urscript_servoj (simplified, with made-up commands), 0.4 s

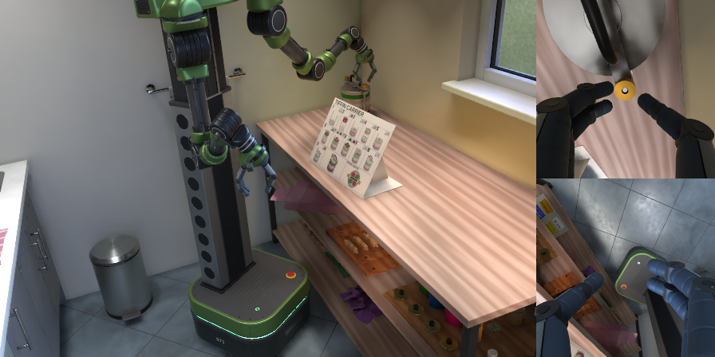R joints 31 -3 135 37 -108 135, 395 -336 1012, -1 -1 -100, -83 -56 1, 48, tips 0 -33 146, 12 32 146, -12 32 147. L joints 86 40 69 30 -83 132, 183 864 998, -1 -1 -100, 82 57 -1, 27, tips 0 22 145, 12 -22 146, -12 -22 146. Torso joints 669. Base. Camera 1292 -1418 1762, -55 70 -45, 81 58 -9
right: servoj([0.5437, -0.0464, 2.3481, 0.6526, -1.8903, 2.3502])
right: rq_move(158)
right: set_thumb([0.000, -0.033, 0.146])
right: set_index([0.012, 0.032, 0.146])
right: set_middle([-0.012, 0.032, 0.147])
left: servoj([1.4971, 0.6938, 1.2101, 0.5243, -1.4455, 2.3094])
left: rq_move(200)
left: set_thumb([0.000, 0.022, 0.145])
left: set_index([0.012, -0.022, 0.146])
left: set_middle([-0.012, -0.022, 0.146])
set_torso([0.669])
set_base([0.000, 0.000, 0.0000])

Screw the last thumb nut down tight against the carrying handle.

right: servoj([0.5433, -0.0474, 2.3490, 0.6525, -1.8899, 2.3502])
right: rq_move(157)
right: set_thumb([0.000, -0.034, 0.146])
right: set_index([0.012, 0.032, 0.147])
left: servoj([1.4357, 0.6169, 1.3201, 0.1366, -1.2511, 2.9411])
left: set_thumb([0.000, 0.023, 0.145])
left: set_index([0.012, -0.021, 0.146])
set_base([0.000, 0.000, 0.0002])
